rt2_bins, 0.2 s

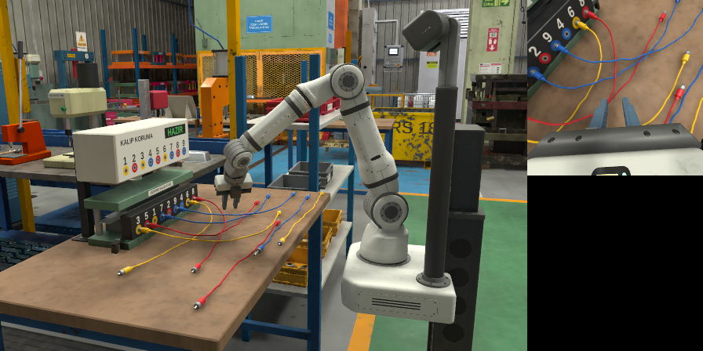R 550 36 957, 30 -45 -84, -84 -55 0, 26. Base. Camera 54 1419 1381, 26 -94 -22, -96 -26 -1

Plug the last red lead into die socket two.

0 105 108 124 126 128 98 195 128 128 128
